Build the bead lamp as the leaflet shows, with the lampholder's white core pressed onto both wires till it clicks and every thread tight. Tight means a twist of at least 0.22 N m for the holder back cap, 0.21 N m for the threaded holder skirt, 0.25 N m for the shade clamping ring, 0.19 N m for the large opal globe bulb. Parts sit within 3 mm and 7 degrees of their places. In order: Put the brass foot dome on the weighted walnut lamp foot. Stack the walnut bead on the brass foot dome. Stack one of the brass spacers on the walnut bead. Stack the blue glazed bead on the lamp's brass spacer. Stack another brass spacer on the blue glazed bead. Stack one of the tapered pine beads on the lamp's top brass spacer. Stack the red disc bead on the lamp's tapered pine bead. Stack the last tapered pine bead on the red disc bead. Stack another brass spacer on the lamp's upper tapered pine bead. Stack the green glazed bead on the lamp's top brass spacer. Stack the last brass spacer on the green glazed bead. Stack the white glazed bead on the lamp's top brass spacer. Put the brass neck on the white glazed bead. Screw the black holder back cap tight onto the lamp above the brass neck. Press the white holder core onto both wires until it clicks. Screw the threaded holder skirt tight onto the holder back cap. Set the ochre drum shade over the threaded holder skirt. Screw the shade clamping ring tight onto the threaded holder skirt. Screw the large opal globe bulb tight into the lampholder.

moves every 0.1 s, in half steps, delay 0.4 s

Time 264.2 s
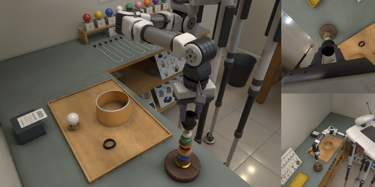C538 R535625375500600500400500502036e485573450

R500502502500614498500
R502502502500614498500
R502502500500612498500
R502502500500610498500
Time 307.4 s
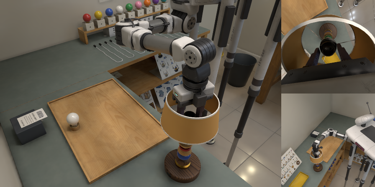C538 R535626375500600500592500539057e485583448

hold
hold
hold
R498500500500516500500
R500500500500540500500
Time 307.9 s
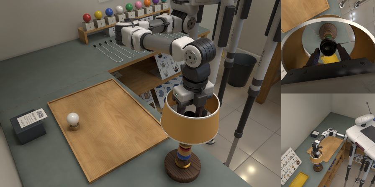C538 R535626375500600500592500540054e485583448

R500500500500568500490e500502500
R500500500500594498500
R500500500500608498500
R500500500500612498500
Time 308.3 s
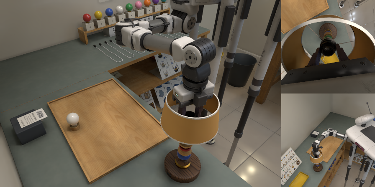C538 R535626375500600500595500532048e485583448

R500500498500614498500
R500500498500614498500
R500502498498614498500
R500502498498614498500
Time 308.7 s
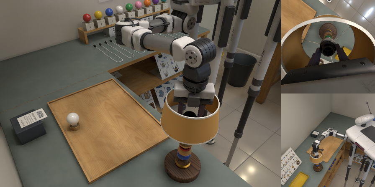C538 R535626375500600500594500465048e485582449

R500502498498614498500
R500502498498612500500e498494504
R500502498498612500500
R500502498498614500500
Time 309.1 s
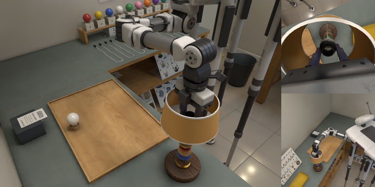C538 R535626375500600501536501407048e485579449

R498502498498614500500
R498502498500614500500
R498502498500614500500
R498502498498614500500
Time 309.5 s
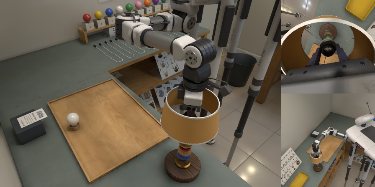C538 R535626375500600501466501406048e485578449

R498502498498612500500
R498502498500612500500
R498502498500614500500
R498502498500614500500e502486504
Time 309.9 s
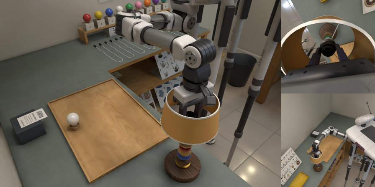C538 R535626375500600501404500472048e485573450

R498502500500614498500
R500502500500614498500
R500502500500614500500
R500502500500614500500
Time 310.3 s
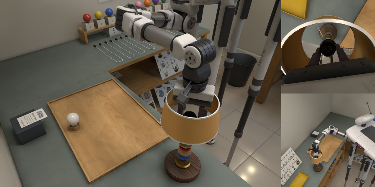C538 R535627375500600500415500552048e486570451

R500502500498612500500
R500502500500608500500
R500502500500592500500
R500502500500568500500
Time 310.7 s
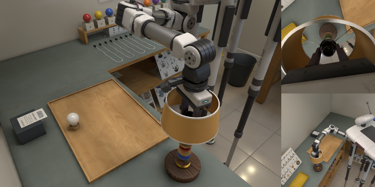C538 R535627375500600500482500598048e487565452

R500502500500542500500
hold
hold
R500502500500500500510
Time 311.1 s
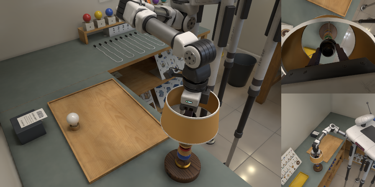C538 R535627375500600500546500589048e489561452

R500502500500500500509
hold
hold
hold
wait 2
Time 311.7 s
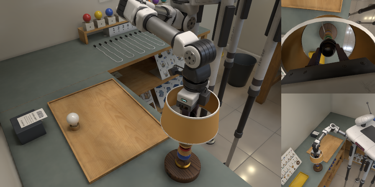C538 R535627375500600500562500579048e489560452

R500500500500484500500
R500500500500460500500
R498500500498432500500
R498500498498406500500
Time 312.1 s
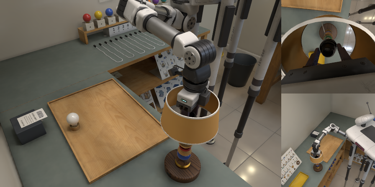C538 R535627375500600500562500579057e489560452

R500500500500392502500
R500500500500388502500
R502498498500388500500e492530494
R498500498500388502500
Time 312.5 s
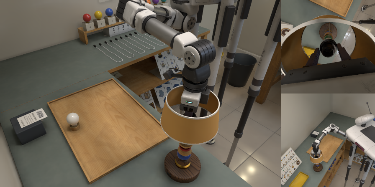C538 R535627375500600500520500598057e488563452

R500502500500386502500
R502500500500386500500
R500500500500386500500
R500500500498386502500
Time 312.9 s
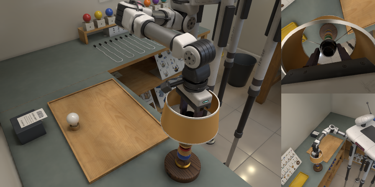C538 R535627375500600500442500581057e486569451

R500500500500386502500
R500500500500388502500
R500500498500388500500
R500500500500386500500
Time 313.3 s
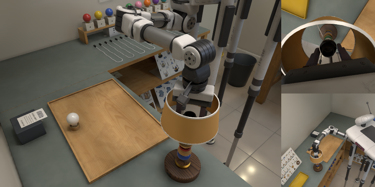C538 R535627375500600500402500521057e486572450

R500500500500386500500
R502500500500386502500
R500500500500388502500
R500500502500388502500
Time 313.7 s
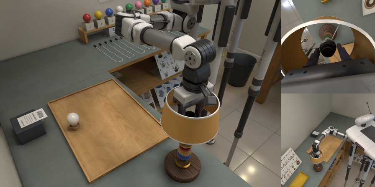C538 R535627375500600500419500442057e485575450

R500500502500386500500
R500500500500386500500e498520498
R500500500500386500500
R500500500500386502500
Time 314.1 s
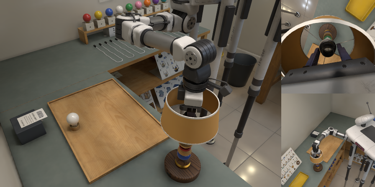C538 R535627375500600500498500400057e485578449

R500498500500388502500
R500500500500388502500
R500502500500388500500
R500502500500392500500
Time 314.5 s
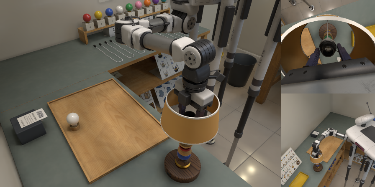C538 R535627375500600500573500432057e485581449

R498500500500408502500
R498498500500430502500
R500500500500458500500
hold
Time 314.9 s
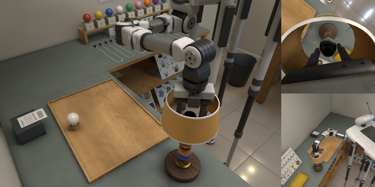C538 R535627375500600500600500497057e485583449

R500500500500496500500
hold
hold
R500500500500502500484
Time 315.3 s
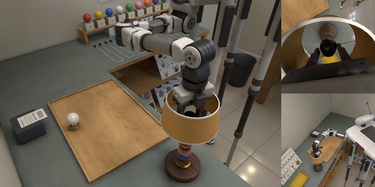C538 R535627375500600500592500540057e484584448

hold
hold
hold
hold
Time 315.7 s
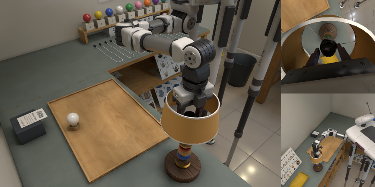C538 R535627375500600500592500540057e485584448

R500500500500516500500
R500500500500540500500
R500500500500568500490
R500500500500592500500e500500500
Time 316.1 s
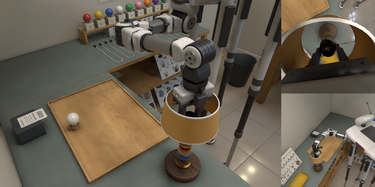C538 R535627375500600500592500540048e485584448

R500500500500608498500
R500500498500612498500
R500500498500614498500
R500500498500614498500
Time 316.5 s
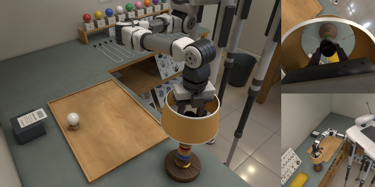C538 R535627375500600500600500505048e485583449

R500500498498614498500
R500500498498614498500
R500500498498614498500
R500500498498614498500
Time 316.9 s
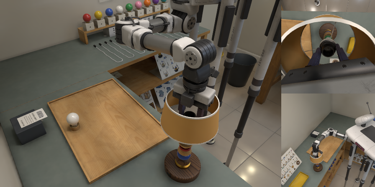C538 R535627375500600501564501423048e485581449

R500500498498614498500e500496500
R500500496498614498500
R500500496498614500500
R500500498498614500500
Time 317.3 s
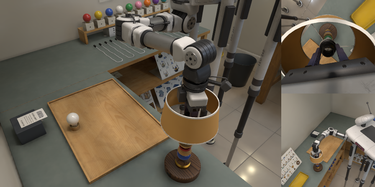C538 R535627375500600501486501401048e485578449

R500502498498612500500
R498502498498612500500
R498502498498614500500
R498502498498614498500
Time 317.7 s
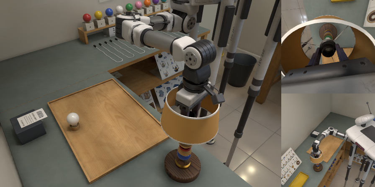C538 R535627375500600501423500436048e485577449

R498502498500614498500
R500502498500614500500
R500502498498614500500
R500502498498614500500
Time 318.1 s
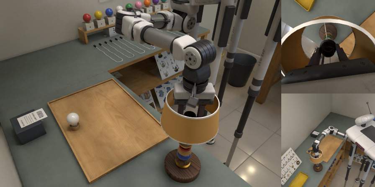C538 R535627375500600500401500513048e485574450

R498502498498614498500
R500502500498614498500
R500502500500612500500
R500502500500608500500e504484504
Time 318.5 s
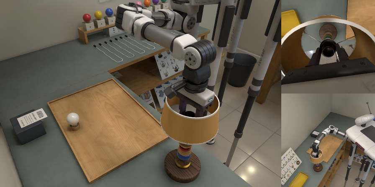C538 R535627375500600500452500588048e487568451

R500502500498592500500
R500502500498570500500
R500502500500542500500
R500502500500518500500
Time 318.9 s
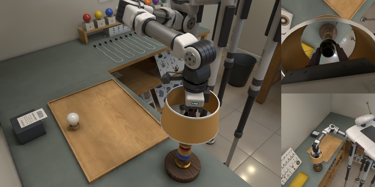C538 R535627375500600500532500595048e488564452

hold
hold
R500502500500498500510
hold
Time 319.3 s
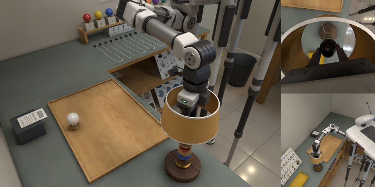C538 R535627375500600500562500578048e488562452

hold
hold
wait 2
R500500500498494500500
R500500500500474500500
